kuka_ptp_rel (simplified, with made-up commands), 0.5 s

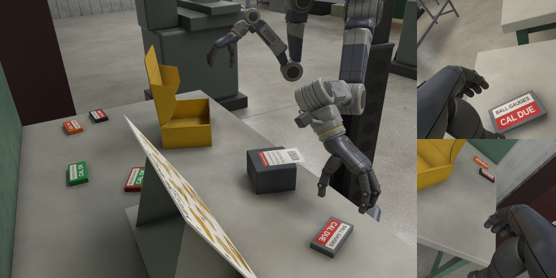R joints 9 8 7 132 11 -94 -11, 421 -249 952, 17 0 -99, 99 0 17, 75, tips 15 2 125, 21 92 126, 4 92 125, -13 92 122, -28 92 108. L joints 49 48 -10 60 -28 -89 85, 423 682 887, 21 15 -97, 58 -82 0, 77, tips 15 -1 124, 21 -92 126, 4 -92 125, -13 -93 122, -28 -94 107. Torso joints 575. Base. Camera 837 1224 1380, -20 -87 -46, -97 25 -6

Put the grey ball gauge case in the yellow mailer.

R: GRIP(74.8)
L: PTP_REL {A1 -1.99, A2 5.52, A3 0.18, A4 -17.01, A5 -0.43, A6 9.43, A7 6.40}
L: GRIP(73.0)
L: SET_thumb({thumb_x 0.0, thumb_y -2.8, thumb_z 0.0})
L: SET_index({index_x 0.0, index_y 2.2, index_z 0.0})
L: SET_middle({middle_x 0.0, middle_y 1.8, middle_z 0.0})
L: SET_ring({ring_x -0.1, ring_y 2.6, ring_z 0.0})
L: SET_little({little_x -0.1, little_y 1.4, little_z 1.0})
